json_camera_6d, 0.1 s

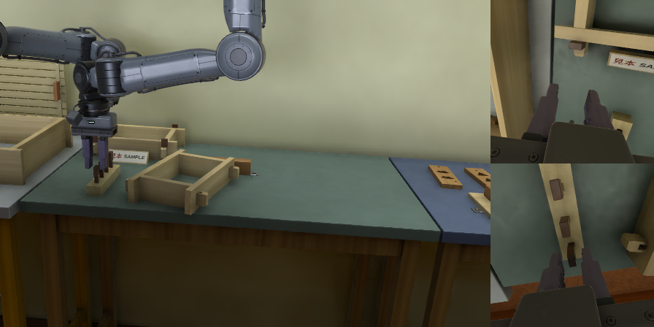R -359 -1 1231, -5 95 32, 100 6 -2, 24. L -427 -111 1428, -33 88 33, 93 36 -2, 34. Base. Camera 484, 6 -95 -31
{"right": {"position": [-0.359, -0.001, 1.231], "rotation": [0.042, -0.316, 0.948, 0.998, 0.065, -0.023], "gripper": 0.024}, "left": {"position": [-0.427, -0.111, 1.428], "rotation": [0.137, -0.302, 0.943, 0.932, 0.361, -0.020], "gripper": 0.034}, "base": [0.000, 0.000, 0.000]}

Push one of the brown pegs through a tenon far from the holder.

{"right": {"position": [-0.360, 0.002, 1.232], "rotation": [0.043, -0.317, 0.948, 0.998, 0.066, -0.023], "gripper": 0.024}, "left": {"position": [-0.427, -0.111, 1.429], "rotation": [0.137, -0.302, 0.943, 0.932, 0.361, -0.020], "gripper": 0.034}, "base": [0.000, 0.000, 0.000]}
